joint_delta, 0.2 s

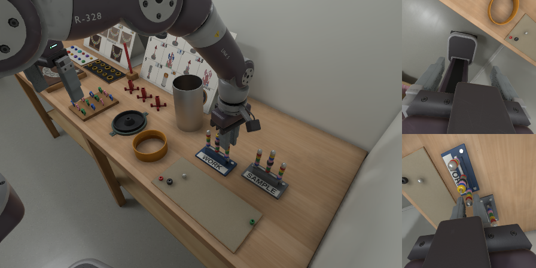R joints 26 58 23 59 0 40 -86, 507 -412 105, 0 0 -100, 87 -50 0, 19. L joints -40 23 8 109 0 39 40, 347 -54 293, 0 0 -100, 0 -100 0, 94. Torso joints 870. Base. Camera 50 -518 592, 66 27 -70, 37 -93 -1

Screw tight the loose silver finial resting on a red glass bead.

R500502499499499501228500 B500500500
